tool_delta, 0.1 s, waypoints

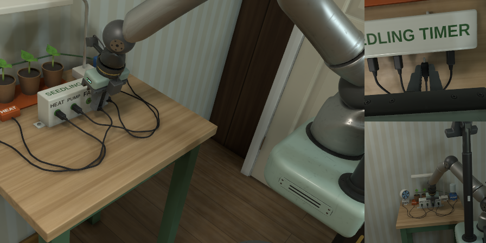R -126 561 854, -20 97 17, 64 0 77, 13. Camera 1390, 10 56 82, 98 -18 0

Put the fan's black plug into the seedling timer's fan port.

R510500502500500500487
